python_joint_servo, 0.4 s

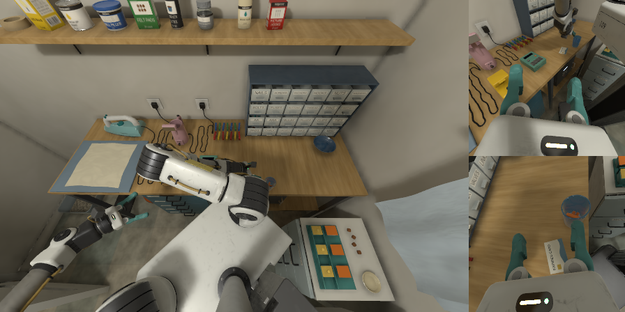R joints -33 69 -39 140 -31 14 -22, 180 -389 117, -38 -72 -58, -88 48 -2, 72. L joints 82 75 67 128 2 48 49, 346 87 263, -6 -96 -26, -95 14 -30, 72. Torso joints 831. Camera -8 -48 840, 38 -38 -84, -70 -71 0
right.servo_j([-0.582, 1.210, -0.682, 2.442, -0.549, 0.237, -0.392])
right.gripper.move(0.072)
left.servo_j([1.431, 1.305, 1.168, 2.226, 0.042, 0.845, 0.850])
left.gripper.move(0.072)
torso.move(0.831)

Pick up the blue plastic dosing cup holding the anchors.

right.servo_j([-0.539, 1.234, -0.532, 2.463, -0.453, 0.231, -0.314])
